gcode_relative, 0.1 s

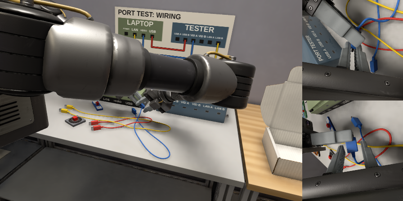R 581 -73 73, 0 78 -62, 43 -56 -71, 34. L 600 -51 76, 35 -62 -70, -44 56 -71, 10. Base. Camera -65 -561 476, 75 52 -42, 59 -81 6

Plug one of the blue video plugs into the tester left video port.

T1 G91 G1 X0.0 Y0.0 Z0.0 A0.0 B0.0 C0.0 S0.3
T2 G91 G1 X0.0 Y0.0 Z0.0 A0.0 B0.0 C0.0 S0.0
